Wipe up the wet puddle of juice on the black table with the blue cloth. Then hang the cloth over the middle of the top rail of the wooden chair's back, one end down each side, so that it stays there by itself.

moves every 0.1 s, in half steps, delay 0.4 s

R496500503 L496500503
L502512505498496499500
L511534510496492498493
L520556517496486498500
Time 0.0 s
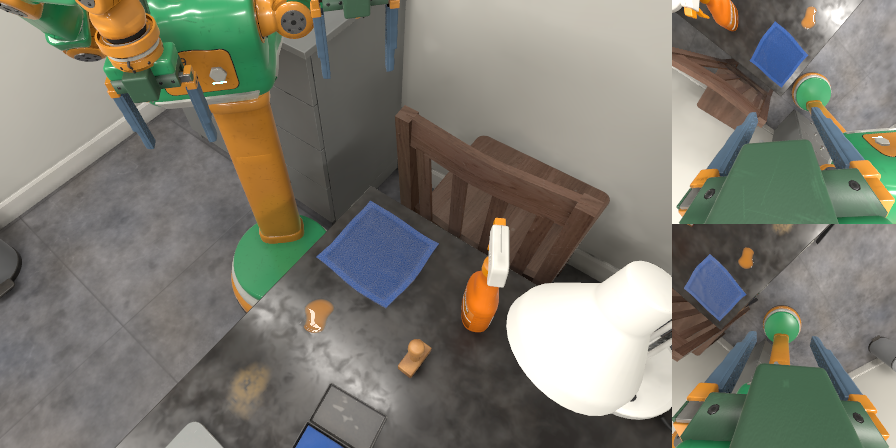C556 R434620372500600501400500492080e392571397 L499610390500600499400500493080e508571437

L526574523495482497495
L530586525493480496500
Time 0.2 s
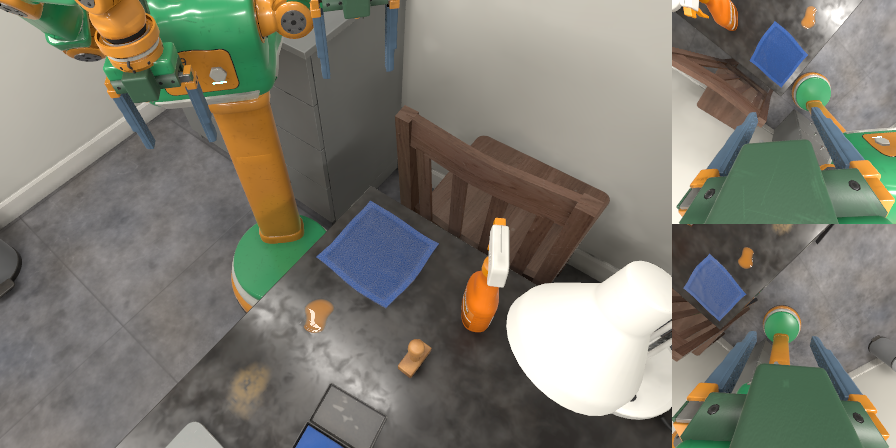C556 R434620372500600501400500492080e392571397 L499610390500600499400500492080e508571437

L531590523493478496494e539566538
L527592514493478496500e526560532
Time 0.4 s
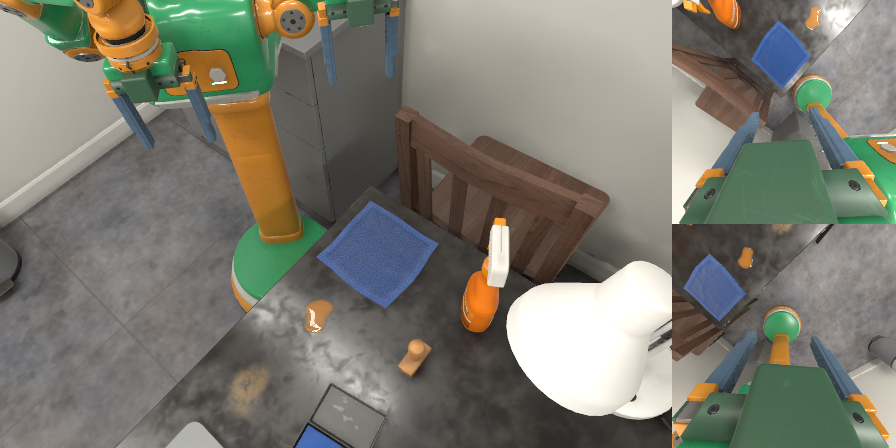C556 R434620372500600501400500492080e392571397 L502617392501600497401501486073e513576440

L518594505491476495494
L506592485491474495500
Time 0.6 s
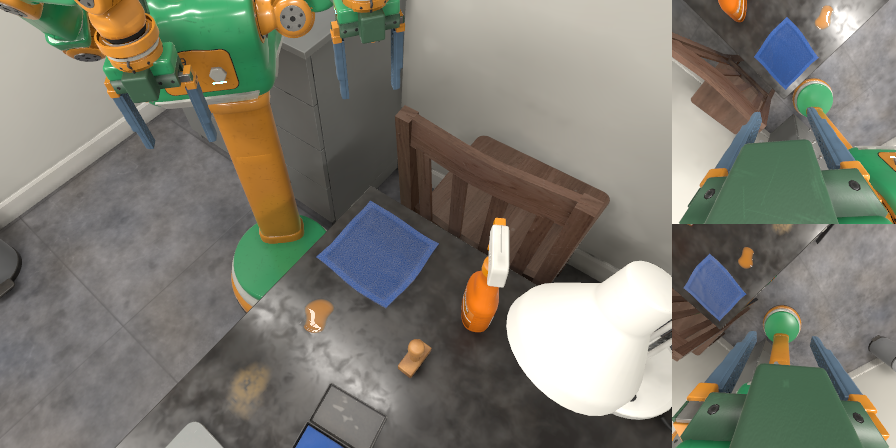C556 R434620372500600501400500492080e392571397 L505624394502600495402501480068e516579442

L494584463491474495496
L486564457494480495500
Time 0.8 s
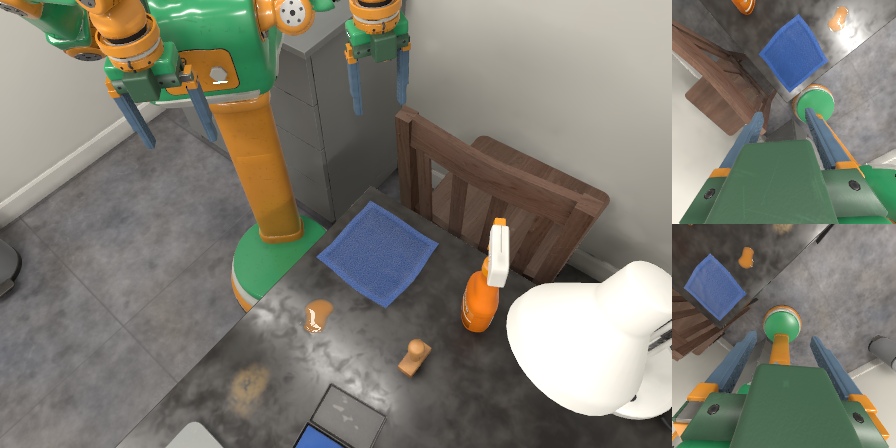C556 R435620372500600501400500492080e392571397 L509635396503600492404501472062e520587447

L483538459496486495500e517542446
L486522466496488498500e505516455
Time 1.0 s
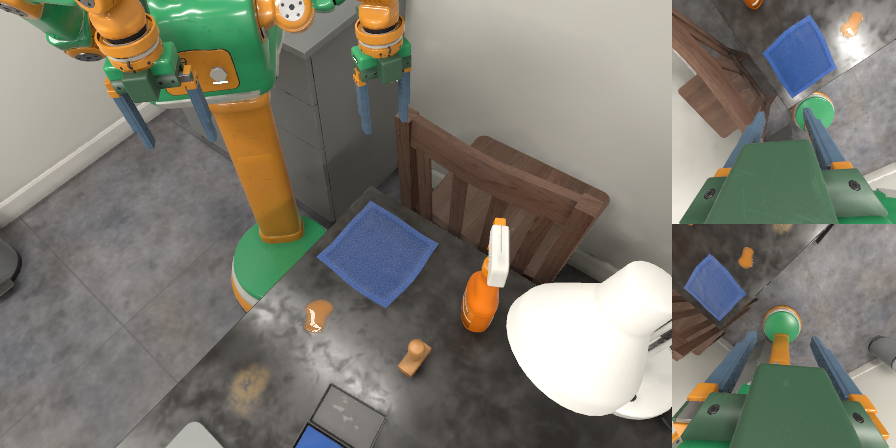C556 R434620372500600501400500492080e391571397 L511645395506599489407501462056e522594449

L487518468496490500500e494476468
L485518465496490498496e485448460
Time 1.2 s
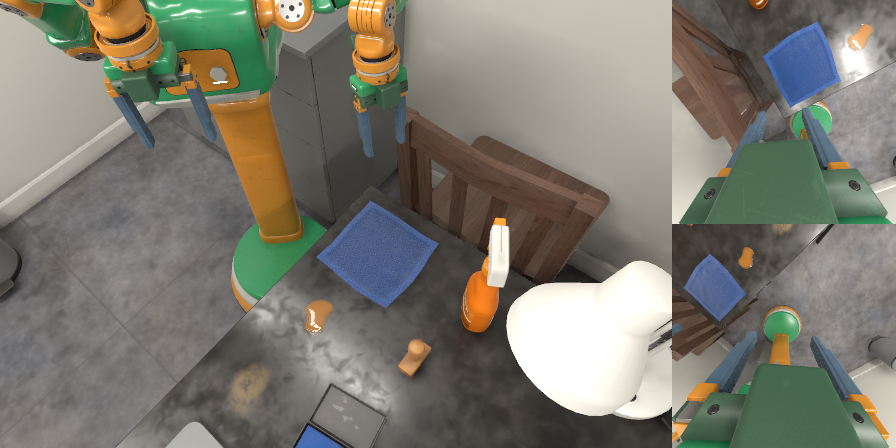C556 R434620372500600501400500492080e391571397 L510654390509599487411502454052e524596447

L478524448495486497500e471436435
L468532427495484497496
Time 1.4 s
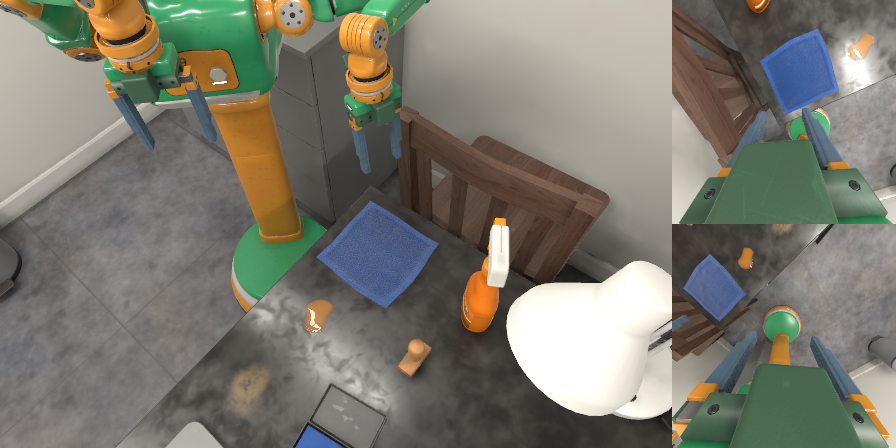C556 R434620371500600501400500492080e392571397 L508659385510599487414502449052e526601438

L463540415495484497500
L460548416492486498496
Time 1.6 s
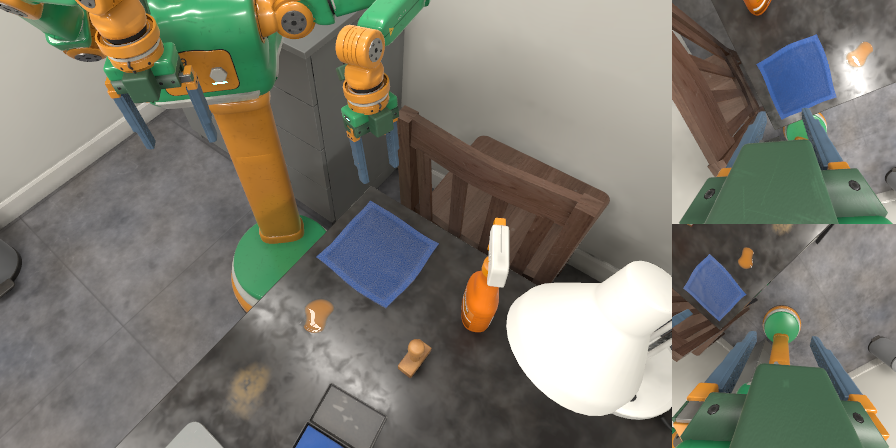C556 R434620372500600501400500492080e392571397 L507660382511598486415502447048e525599437

L465560428491488500500
L473572443491490500497
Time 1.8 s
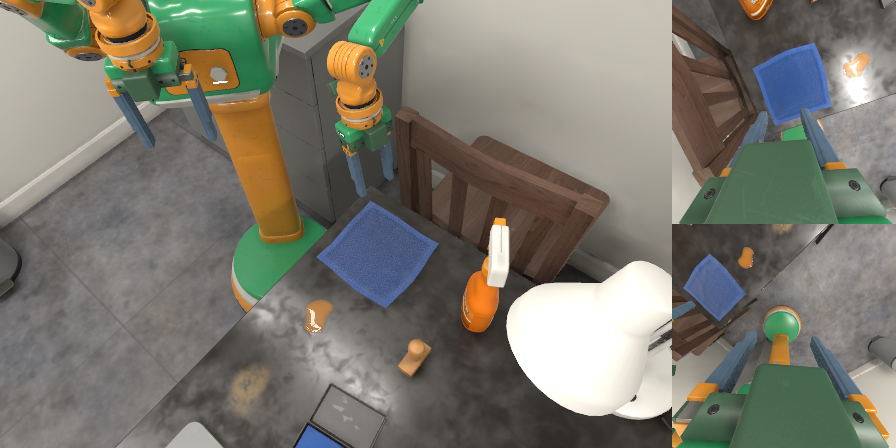C556 R434620372500600500400500492080e392571397 L504664376513598485418502443044e522591430

L481578467e478550443
L489580487e491556461
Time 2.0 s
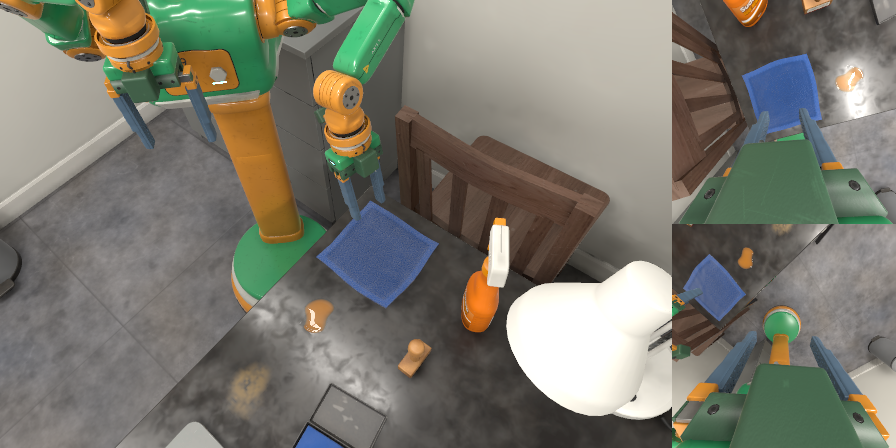C556 R434620371500600501400500492080e392571397 L500669366515598485422503438040e516587418

L495566497497500501500e490544472
L496546498e481520476
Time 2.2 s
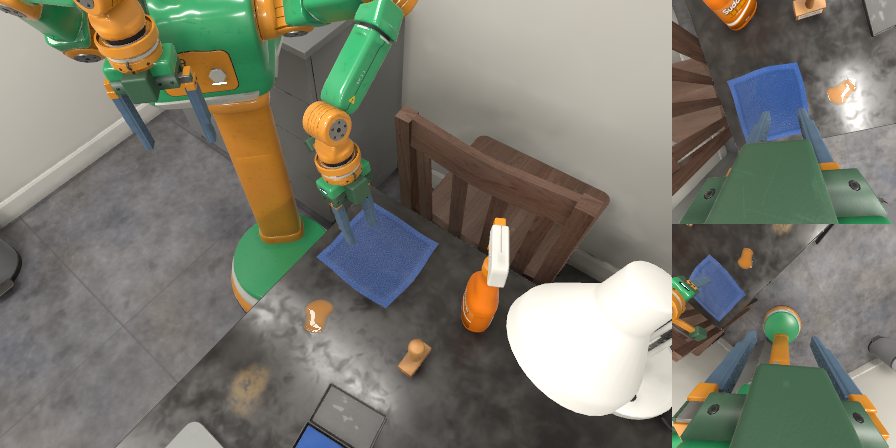C556 R434620371500600501400500492080e392571397 L496676359516597484425502434037e510588408

L496522500e481504484
Le492500494
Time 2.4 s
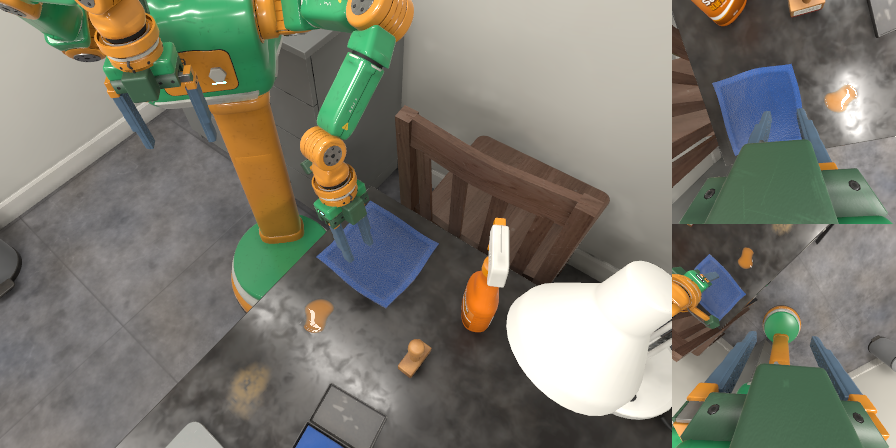C556 R434620372500600501400500492080e392571398 L495685357517597483426501433037e508593401

hold
hold
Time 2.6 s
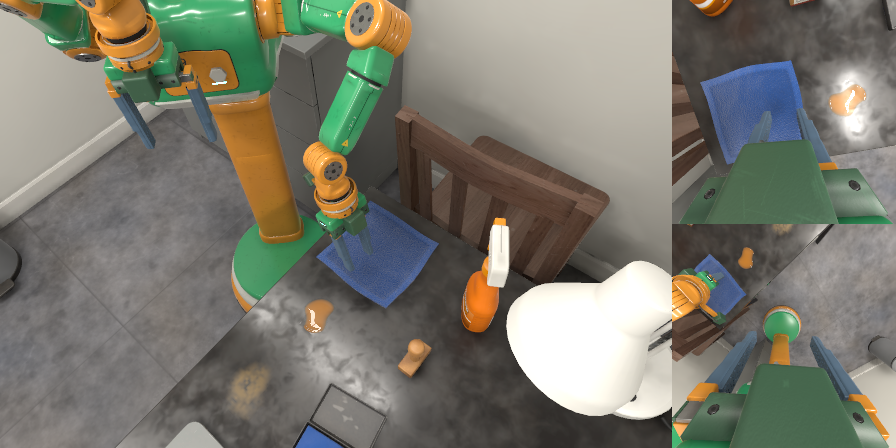C556 R434620372500600501400500492080e392571398 L495692356517597483426501433037e507598398

hold
hold
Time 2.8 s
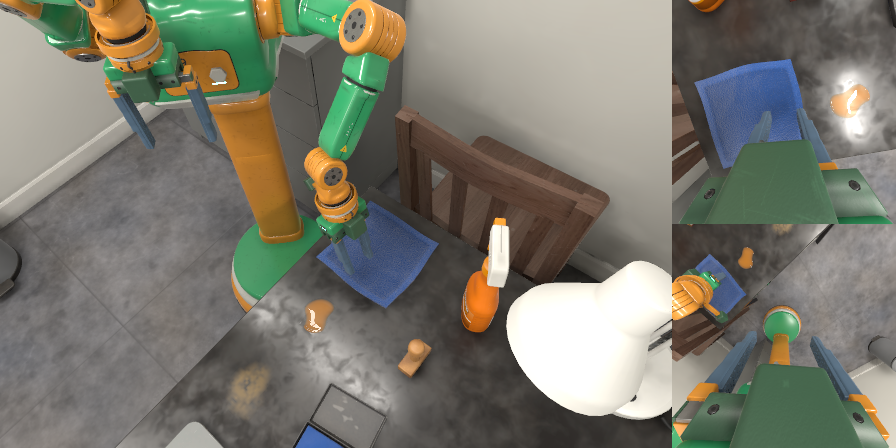C556 R434620372500600501400500492080e392571397 L494694356516597482426500433037e504598396

hold
hold
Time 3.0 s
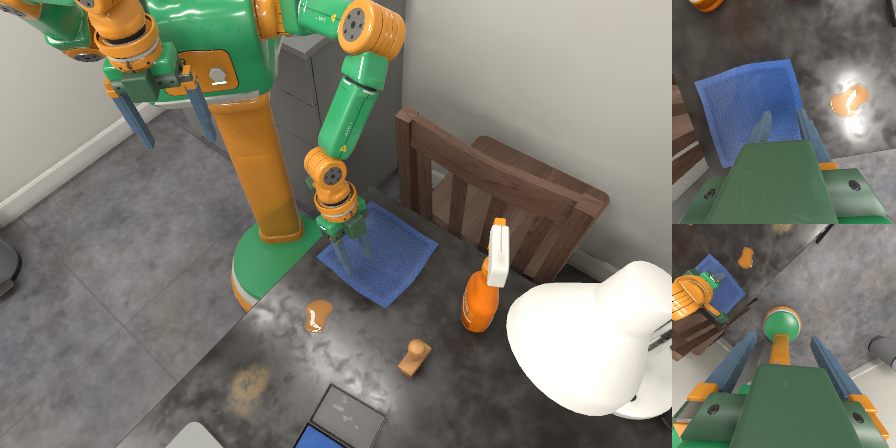C556 R434620372500600501400500492080e392571397 L494694356516597482426500433037e504598396

hold
L498500504
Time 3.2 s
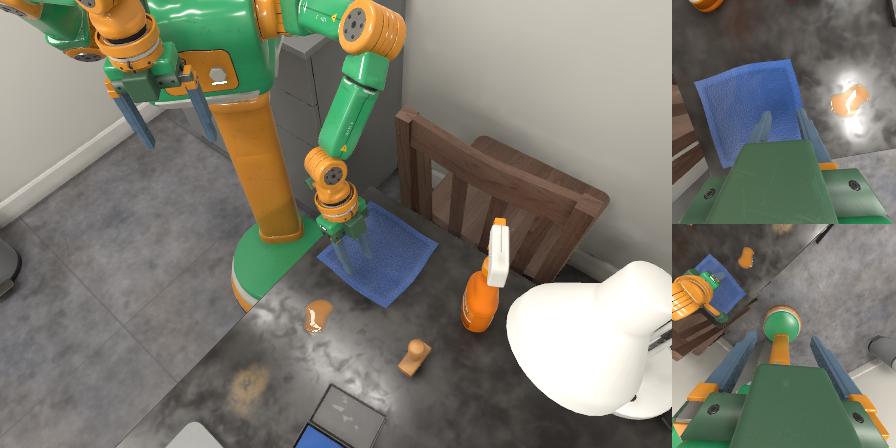C556 R434620372500600501400500492080e392571397 L494694356516597482425500433037e504598396

L498504504500502500500
hold
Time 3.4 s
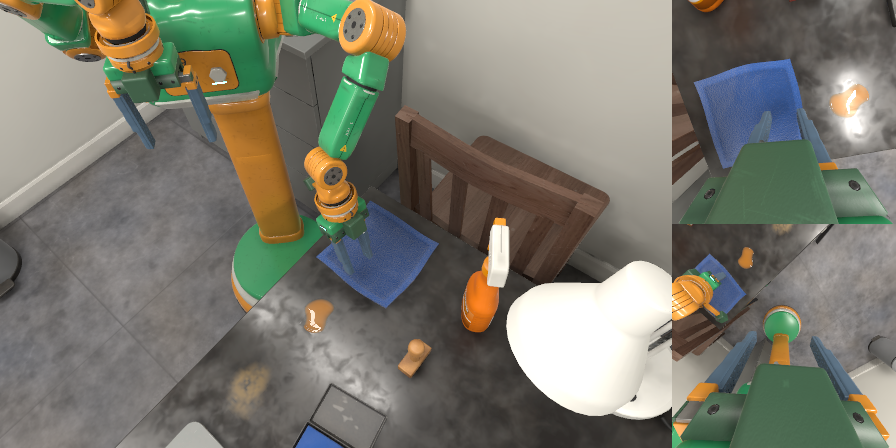C556 R434620372500600501400500492080e392571397 L494694356516597482426500433037e504598396

L496502503
hold
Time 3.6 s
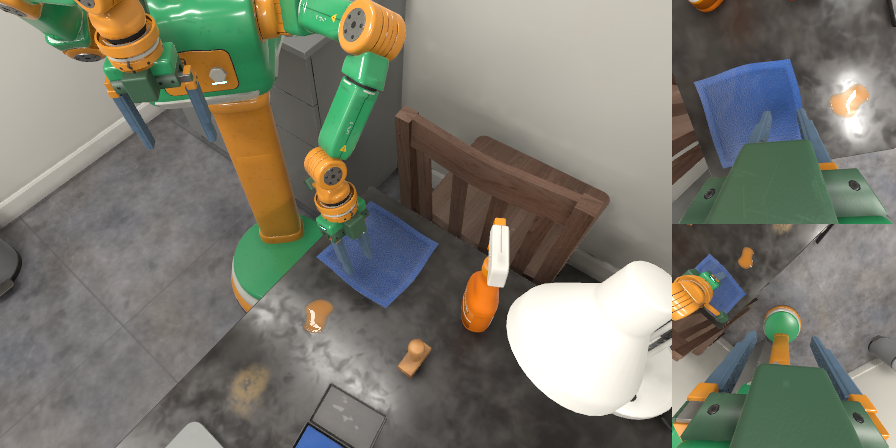C556 R434620372500600501400500492080e392571397 L494694356516597482425500433037e504598396

hold
hold
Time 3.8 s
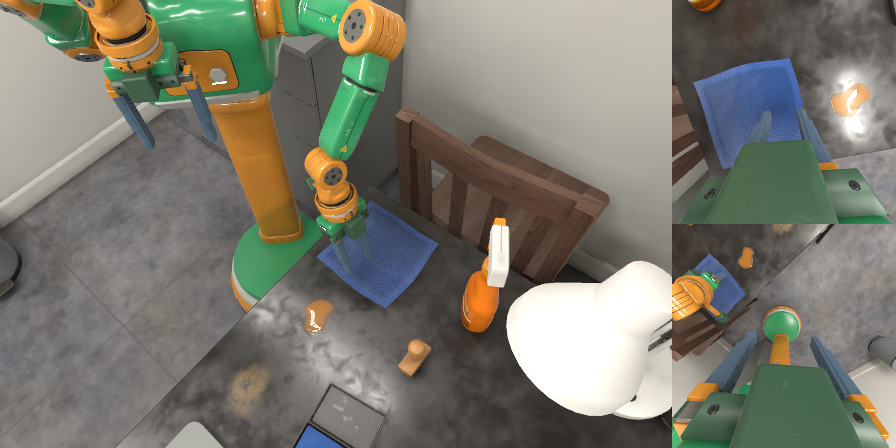C556 R434620372500600501400500492080e392571397 L494695356516597482425500434037e504598396

L504496502
L519488503497496496500
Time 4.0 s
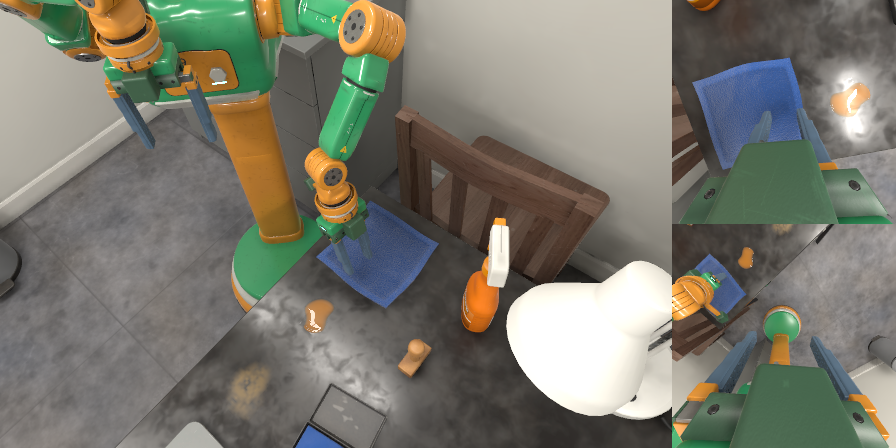C556 R434620372500600501400500492080e392571397 L494695356516597482425500434037e504598396

L538476504497492492500
L557462507498488487500
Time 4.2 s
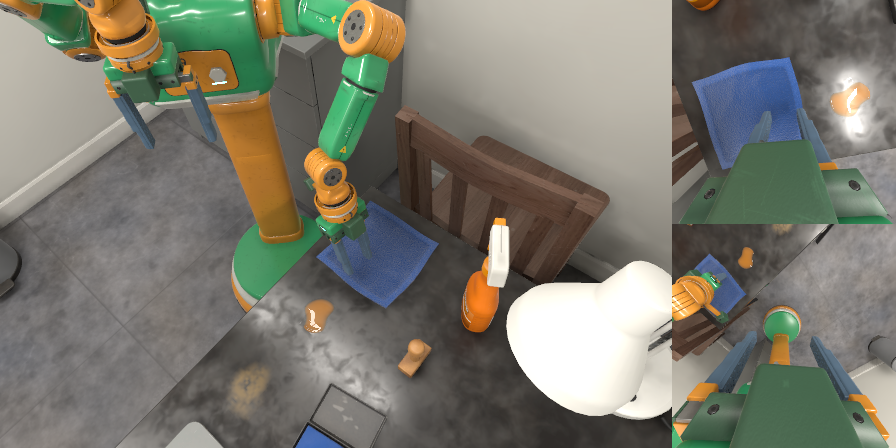C556 R434620372500600501400500492080e392571397 L494695356516597482425500434037e504598396

L576450515499484484500
L587440527500480482500e530476543
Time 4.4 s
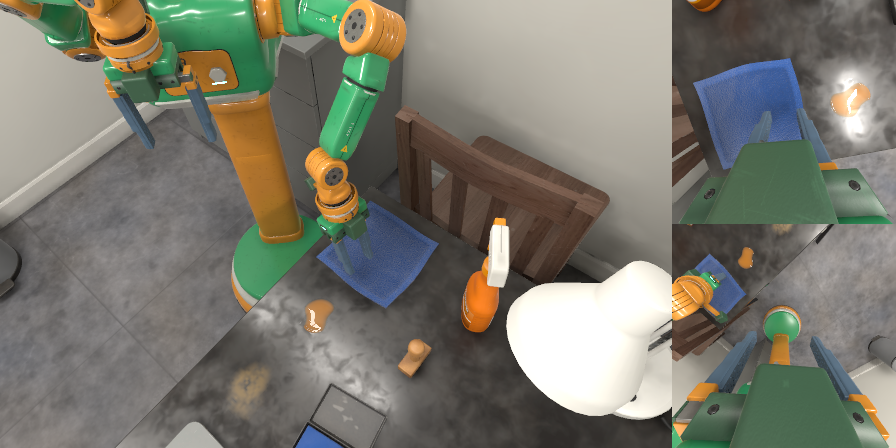C556 R434620372500600501400500492080e392571397 L495694356516597482425500434037e505598396

L591434541501476480500e537480555
L590434556503472481500e537486562
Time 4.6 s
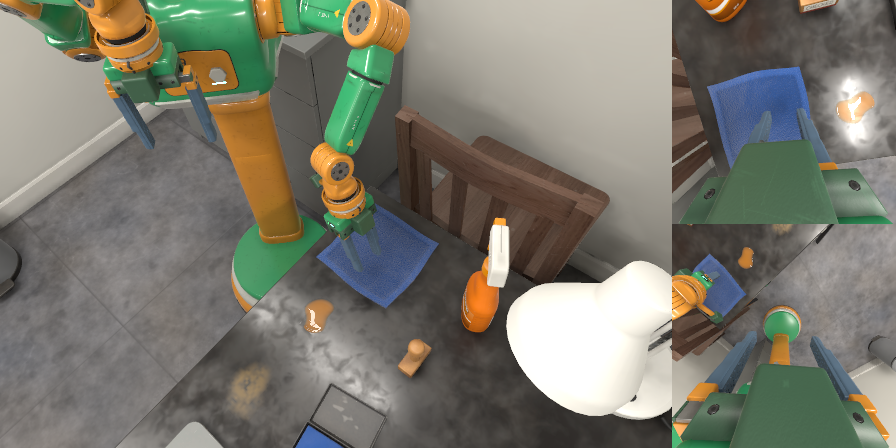C556 R434620372500600501400500492080e392571397 L500691357520596481428502431037e506597398

L580442567505472487500e536494569
L561456568503476495500e534504569
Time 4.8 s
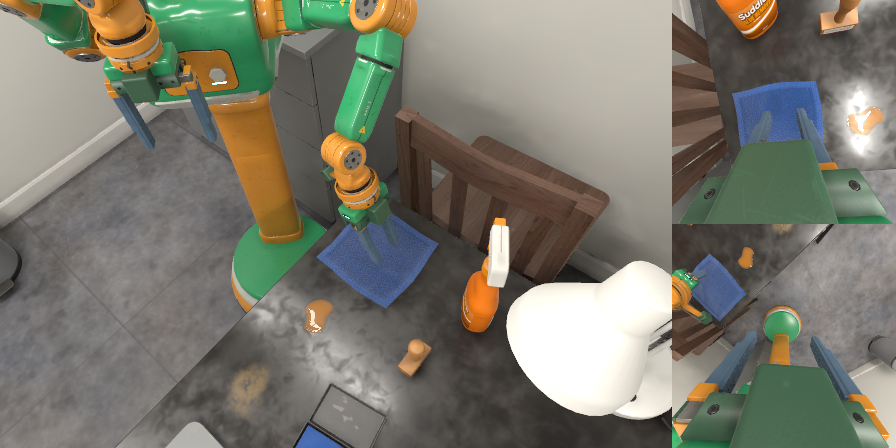C556 R434620372500600501400500492080e392571397 L509685358527595483433506426037e509594402

L539474563500482500500e533516571
L516492556499490506500e530530568
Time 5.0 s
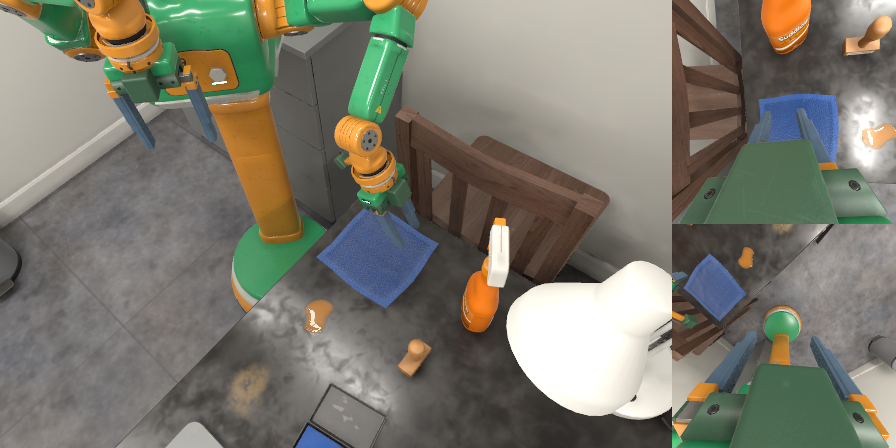C556 R434620372500600501400500492080e391571397 L520678363535593486440510420037e513591408

L494504546499496511500e525544556
L473512534499500515500e521556547
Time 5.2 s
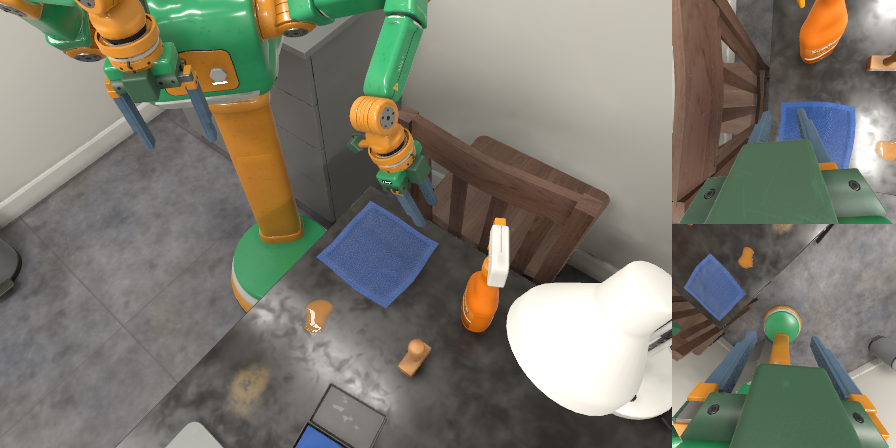C556 R434620372500600501400500492080e391571397 L529672370538592490449512415037e518591417

L452516518498508517500e516566531
L437516503497516519500e510566519
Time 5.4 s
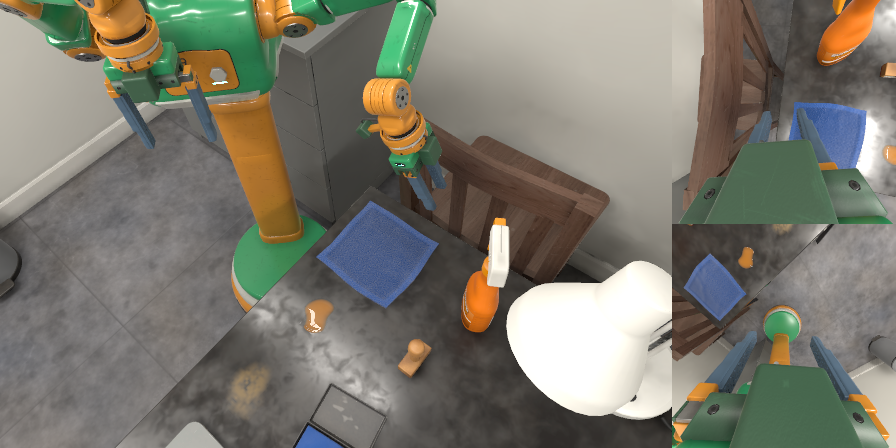C556 R434620372500600501400500492080e391571397 L533669377537592492454511412037e522593425

L427512489495522518500
L423504478493526514500e501570489
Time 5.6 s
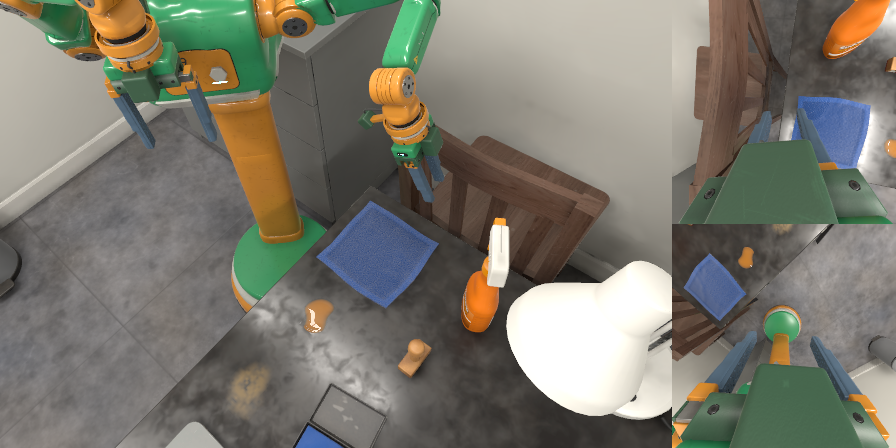C556 R434620372500600501400500492080e391571397 L532670381532594491454507411037e525598432

L424498474492528511500e497546480
L424490469488530510500
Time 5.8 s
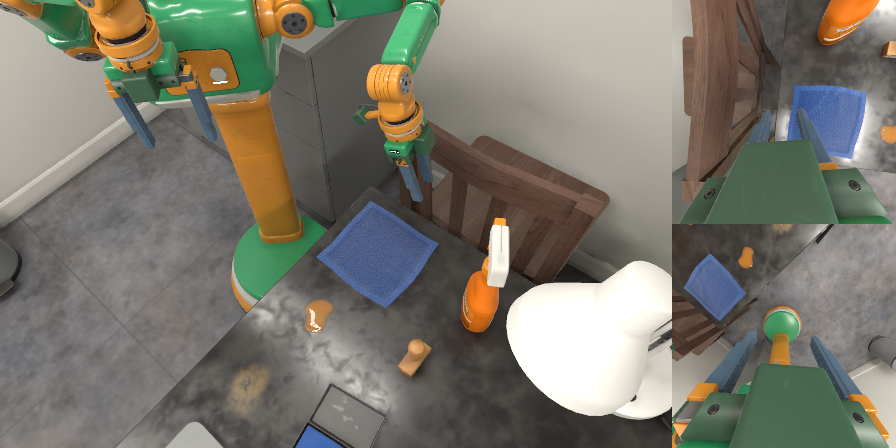C556 R434620372500600501400500492080e391571397 L526672382525596489450503413037e527605436

L430486470489530508500
L441484474491526504500e490530468
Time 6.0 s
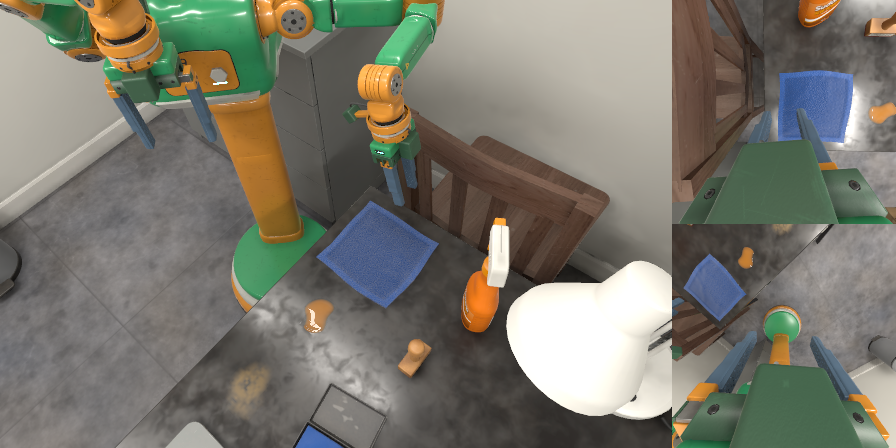C556 R434620372500600501400500492080e392572397 L518674381518597485443498418037e527613437

L450482479490522502500e491518470
L463484485493518501500e493512478
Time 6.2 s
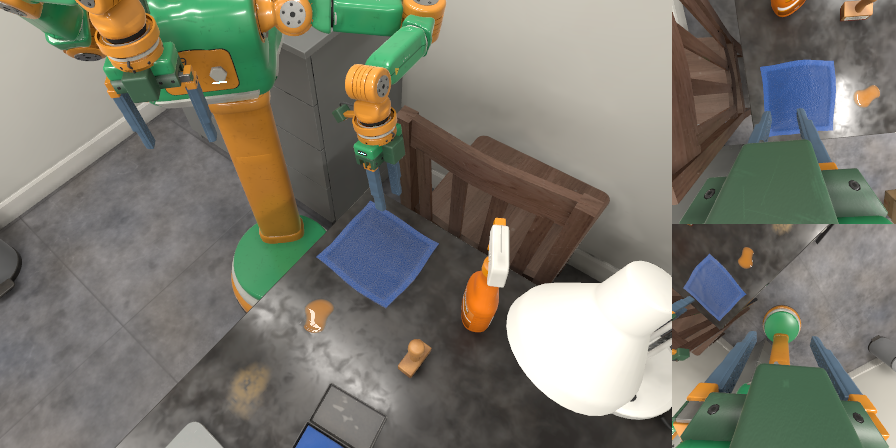C556 R434620372500600501400500492080e391571397 L510673377512597480434493425037e527619435

L475490492496512500500e496506487
L486496497
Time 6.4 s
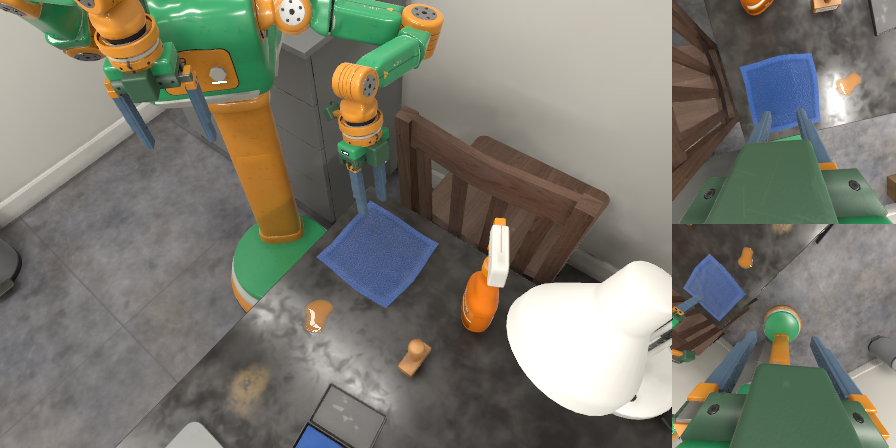C556 R434620372500600501400500492080e391571397 L503672374508597475427489433037e526623431

hold
L499500502499500502500
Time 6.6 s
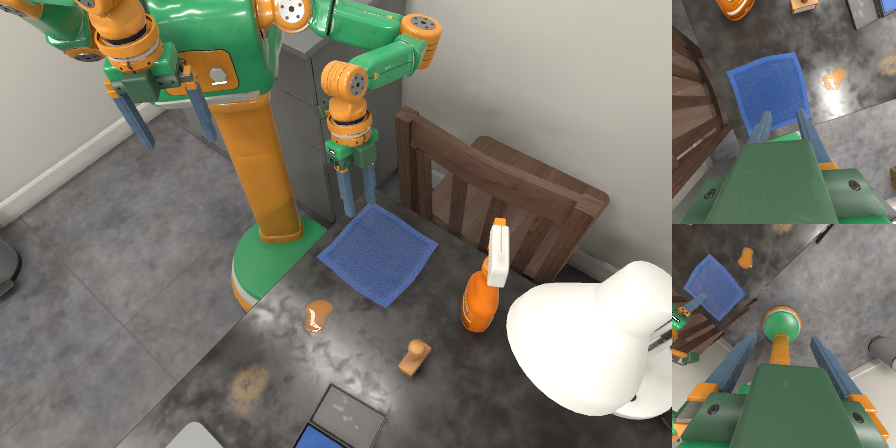C556 R434620372500600501400500492080e392571397 L498670372506596471422486439037e525626428

hold
hold
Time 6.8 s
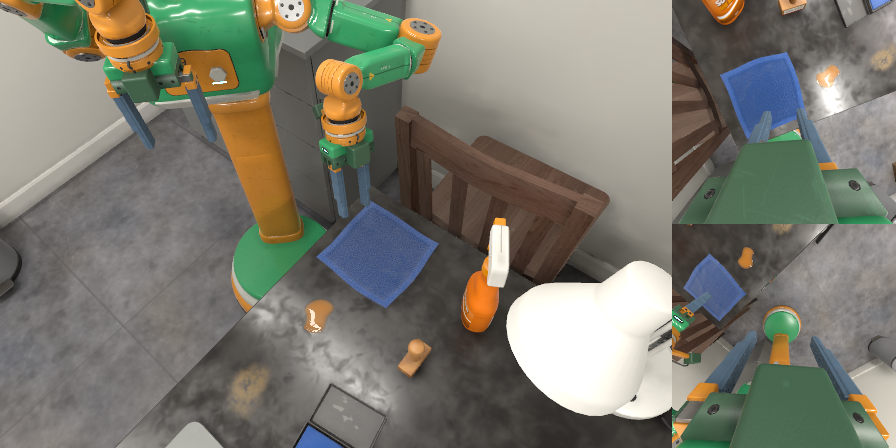C556 R434620372500600501400500492080e392571397 L496669371505595470420486442037e524627426

L497512489502498496500
L492528476505496494500
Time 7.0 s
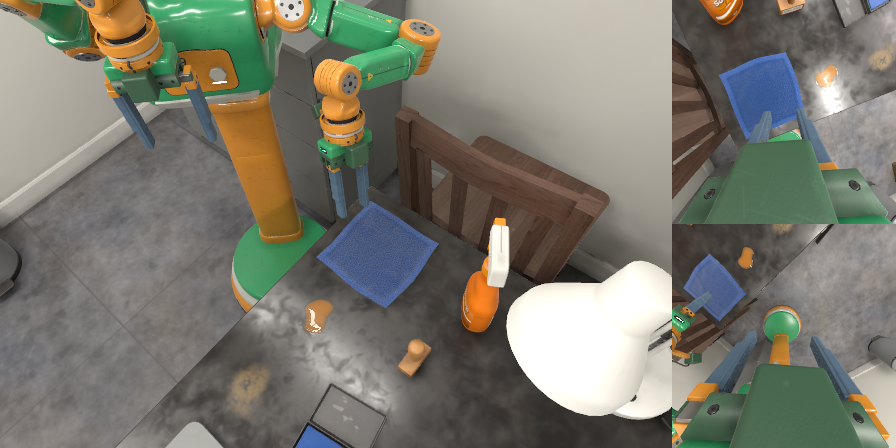C556 R434620372500600501400500492080e392571397 L496669371504595470420486442037e524627425

L488540467507494490500
L489550460508492489500
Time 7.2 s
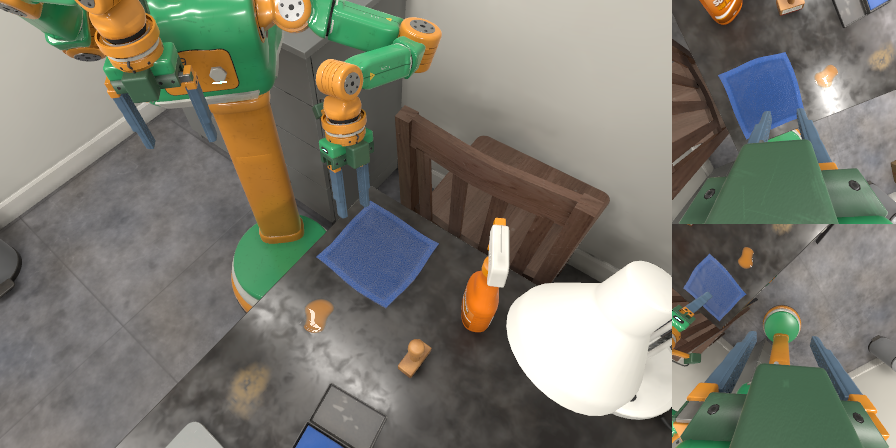C556 R434620372500600501400500492080e392571397 L496669371504595470420485442037e524626426

L490558459509492491500
R498500504 L492560460506494492500
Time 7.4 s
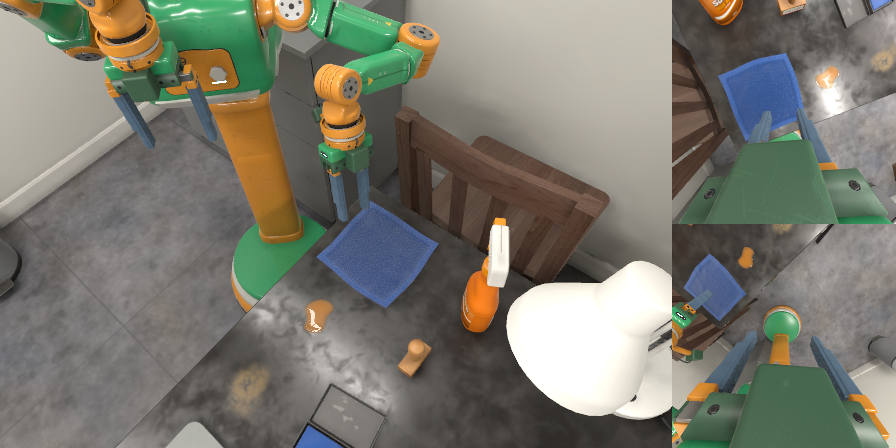C556 R434620372500600501400500492080e392571397 L496671369506596471420487441037e523628425

L494558468504496493500
L496556478
